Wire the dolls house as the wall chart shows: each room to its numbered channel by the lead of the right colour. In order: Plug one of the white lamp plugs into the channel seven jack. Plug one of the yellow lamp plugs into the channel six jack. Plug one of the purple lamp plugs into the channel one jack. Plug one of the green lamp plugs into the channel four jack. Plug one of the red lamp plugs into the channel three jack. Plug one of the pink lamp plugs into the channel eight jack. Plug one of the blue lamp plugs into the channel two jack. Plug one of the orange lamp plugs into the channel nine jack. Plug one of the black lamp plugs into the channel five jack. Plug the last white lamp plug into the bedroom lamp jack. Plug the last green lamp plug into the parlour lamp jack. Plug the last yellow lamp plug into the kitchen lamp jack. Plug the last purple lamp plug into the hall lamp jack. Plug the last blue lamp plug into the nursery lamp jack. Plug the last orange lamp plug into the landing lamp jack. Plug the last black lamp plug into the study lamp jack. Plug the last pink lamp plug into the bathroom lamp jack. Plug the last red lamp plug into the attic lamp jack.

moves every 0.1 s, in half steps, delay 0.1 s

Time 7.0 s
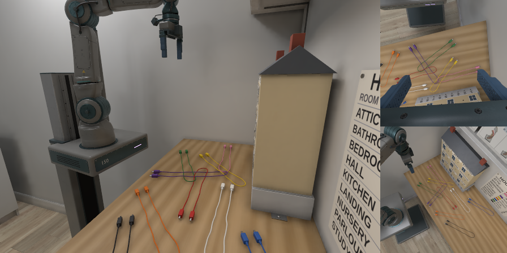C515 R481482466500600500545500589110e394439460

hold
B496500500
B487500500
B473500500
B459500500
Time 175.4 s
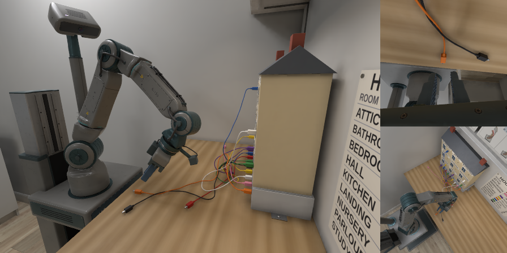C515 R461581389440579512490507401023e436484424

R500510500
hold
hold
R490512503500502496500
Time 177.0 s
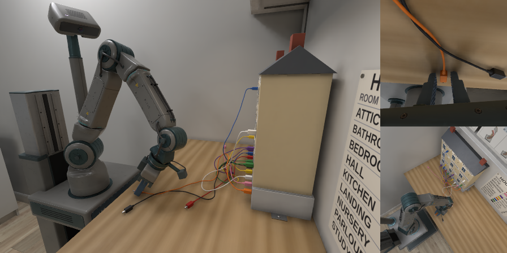C515 R454594390447584513487507401023e436484423

hold
hold
hold
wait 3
R506476499
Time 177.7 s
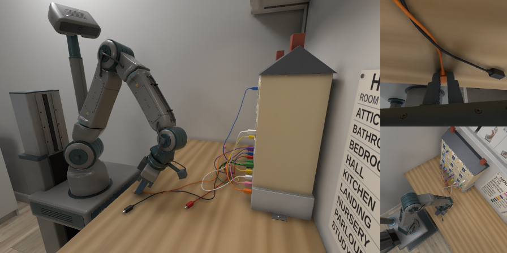C515 R454594390447584513487507401011e436484423

R516452499500498500500
R528428500500488500500
R536422503500476500500
R545436510500460500500
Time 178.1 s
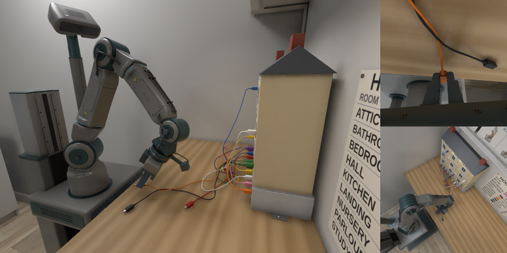C515 R457585390447584511490507401011e432482424

R549458514500446500500
R554470515498438502500
R554472515498436500500
R554470517498436500500
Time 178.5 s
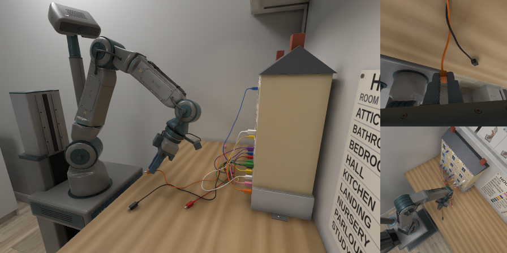C515 R467575392446584492524506403011e429481427

R558470517500436498500
R558470517500436500500
R558472517498436500500
R560472519498436498500
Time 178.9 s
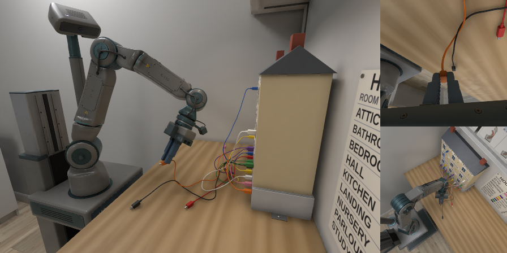C515 R479569396455584468564505424011e427481430

R562472519500436498500
R560470519500436498500
R562470521500436498500
R562470523500436498500
